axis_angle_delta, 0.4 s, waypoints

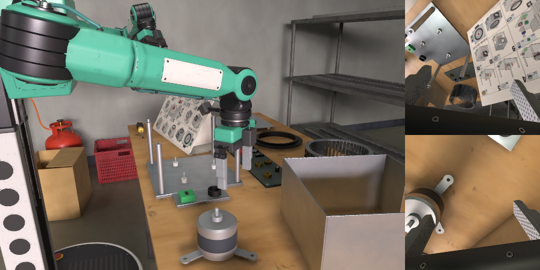R 500 -535 130, 0 0 -100, 76 65 0, 110. L 437 106 344, 22 -42 -88, 73 67 -14, 110. Base. Camera 251 -1157 439, 26 92 -30, 96 -28 -3

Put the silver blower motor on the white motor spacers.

right position: -7.5 -8.3 -0.7; rotation: -0.03 0.04 1.00 5.6
left position: 0.0 0.0 0.0; rotation: -0.11 0.95 0.28 0.1
